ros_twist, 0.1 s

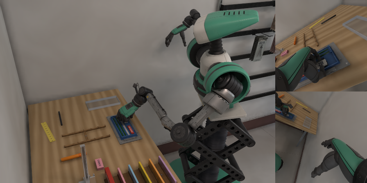R 174 -410 318, 0 0 -100, 100 0 0, 96, tips 15 -12 123, 21 106 124, 4 106 125, -13 107 122, -28 104 102. L 513 8 18, 6 -17 -98, -93 -36 0, 7, tips 18 -31 107, 18 -62 108, 7 -44 64, -10 -41 58, -22 -42 52. Base. Camera 484 1213 901, -3 -87 -50, -100 3 1

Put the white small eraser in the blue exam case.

right_twist: {linear: {x: 0.000, y: 0.000, z: 0.000}, angular: {x: 0.00, y: 0.00, z: 0.00}}
right_gripper: {position: 0.096}
right_thumb: {thumb_x: 0.000, thumb_y: 0.000, thumb_z: 0.000}
right_index: {index_x: 0.000, index_y: 0.000, index_z: 0.000}
right_middle: {middle_x: 0.000, middle_y: 0.000, middle_z: 0.000}
right_ring: {ring_x: 0.000, ring_y: 0.000, ring_z: 0.000}
right_little: {little_x: 0.000, little_y: 0.000, little_z: 0.000}
left_twist: {linear: {x: 0.000, y: -0.003, z: -0.014}, angular: {x: 0.00, y: 0.00, z: 0.00}}
left_gripper: {position: 0.000}
left_thumb: {thumb_x: 0.000, thumb_y: 0.000, thumb_z: 0.000}
left_index: {index_x: 0.000, index_y: 0.000, index_z: 0.000}
left_middle: {middle_x: 0.000, middle_y: 0.000, middle_z: 0.000}
left_ring: {ring_x: 0.000, ring_y: 0.000, ring_z: 0.000}
left_little: {little_x: 0.000, little_y: 0.000, little_z: 0.000}
cmd_vel: {linear: {x: 0.000, y: 0.000}, angular: {z: 0.00}}
